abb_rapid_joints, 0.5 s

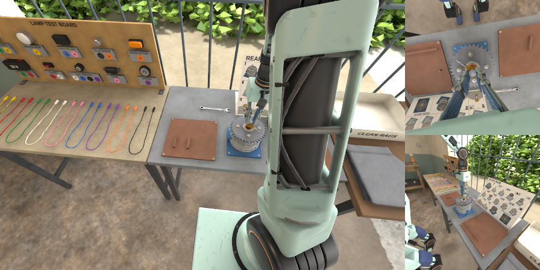R joints -26 26 -33 113 20 46 156, 468 -5 171, 0 0 -100, -12 99 0, 18. Torso joints 416. Base. Camera -9 142 712, 57 6 -82, 11 -99 0
MoveAbsJ [-26.2,26.2,-32.6,113.4,19.6,45.7,155.8], vmax, fine, tool0;
g_MoveTo 18.4;
Set_torso [415.7];
Set_base [0.0,0.0,0.0];

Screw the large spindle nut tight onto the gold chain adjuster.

MoveAbsJ [-27.5,26.4,-34.1,113.6,20.4,45.7,161.7], vmax, fine, tool0;
g_MoveTo 14.8;
Set_base [0.0,0.1,0.0];
